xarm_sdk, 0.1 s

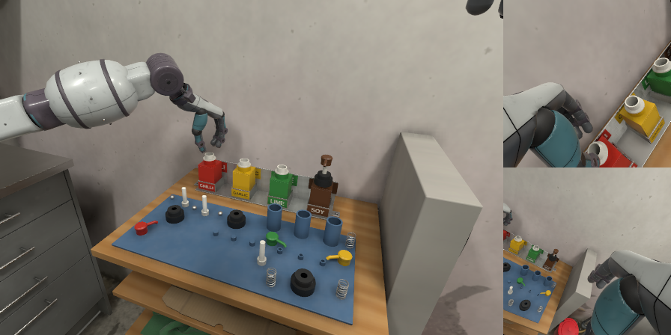R 521 -330 509, 0 0 -100, 100 0 0, 119, tips 21 -14 152, 30 130 154, 6 130 155. L 906 202 158, 5 3 -100, -96 27 -4, 35, tips 22 -30 153, 30 -85 154, 5 -85 154. Camera 255 -270 472, 80 40 -44, 46 -89 2
right.set_servo_cartesian([520.6, -330.0, 509.0, -180.0, -0.1, 90.0])
right.set_gripper_position(850)
right.move_thumb(21.3, -13.6, 151.9)
right.move_index(29.9, 129.6, 153.6)
right.move_middle(5.8, 130.3, 154.5)
left.set_servo_cartesian([905.9, 202.4, 158.4, -177.9, 2.3, -105.3])
left.set_gripper_position(247)
left.move_thumb(21.5, -30.3, 153.0)
left.move_index(30.0, -85.1, 154.0)
left.move_middle(5.5, -85.4, 154.1)

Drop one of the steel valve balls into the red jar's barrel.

right.set_servo_cartesian([520.4, -330.2, 509.0, -180.0, -0.2, 90.0])
right.move_thumb(21.2, -13.5, 151.9)
right.move_index(30.0, 129.5, 153.6)
left.set_servo_cartesian([905.9, 202.4, 179.4, -178.0, 2.4, -105.3])
left.set_gripper_position(246)
left.move_thumb(21.8, -30.6, 153.1)
left.move_index(30.0, -85.2, 154.0)
left.move_middle(5.4, -85.5, 154.0)
